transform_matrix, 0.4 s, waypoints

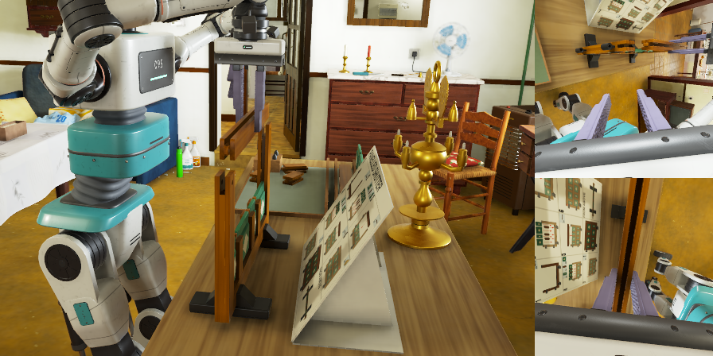R 445 -247 323, 0 0 -100, -100 -8 0, 25. L 315 81 354, 7 -76 -65, 16 -64 76, 51. Base. Camera 725 -1309 546, -21 93 -29, 97 23 3
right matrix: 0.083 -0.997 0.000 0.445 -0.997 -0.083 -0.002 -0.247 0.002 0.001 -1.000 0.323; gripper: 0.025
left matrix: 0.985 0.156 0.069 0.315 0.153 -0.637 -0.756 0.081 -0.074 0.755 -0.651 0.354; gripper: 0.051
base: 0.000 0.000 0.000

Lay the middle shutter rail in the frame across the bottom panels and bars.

right matrix: 0.082 -0.997 -0.001 0.445 -0.997 -0.082 0.001 -0.242 -0.001 0.001 -1.000 0.270; gripper: 0.000
left matrix: 0.988 0.140 0.063 0.317 0.140 -0.642 -0.754 0.083 -0.065 0.754 -0.654 0.352
